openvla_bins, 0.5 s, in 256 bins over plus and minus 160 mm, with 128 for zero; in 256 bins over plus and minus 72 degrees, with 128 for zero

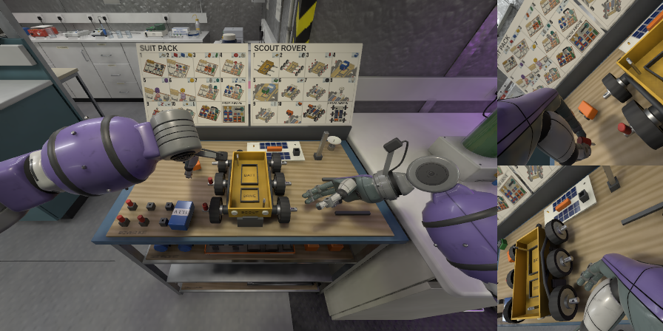R 164 88 448, -90 44 2, 2 0 100, 76, tips 15 1 124, 24 92 125, 6 92 126, -10 41 66. L -168 14 508, -26 70 67, 11 71 -70, 2, tips 15 -34 124, 16 -57 126, 7 -45 62, -10 -43 55. Base. Head 0 45. Camera 1324, 0 -71 -70

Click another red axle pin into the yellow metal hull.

128 128 128 128 128 128 202 128 128 128 128 128 128 128 128 128 128 128 128 167 86 174 130 136 136 0 128 128 128 128 128 128 128 128 128 128 128 128 128 128 128 128 128
